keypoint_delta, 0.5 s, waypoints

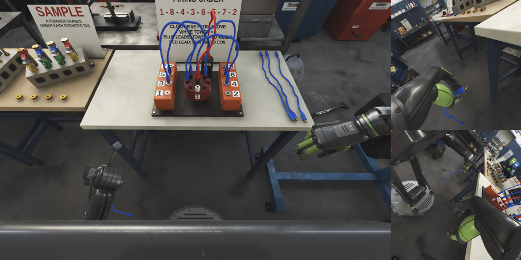R 353 455 204, 0 100 1, -100 0 -1, 40, tips 15 19 124, 24 75 126, 6 75 125, -10 40 66, -21 39 60. L -365 650 219, -6 96 27, 98 10 -15, 9, tips 15 -33 125, 24 -57 126, 7 -58 125, -10 -43 56, -22 -41 51. Base. Head 0 57. Camera 1428, 0 84 54, 100 0 0

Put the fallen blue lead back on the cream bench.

R500500501505500499496500499t500499500i500500500m500500500r500500499l500500500 L513356584532478547549486542t504476491i497512495m499510495r500500500l500500500 B500500500
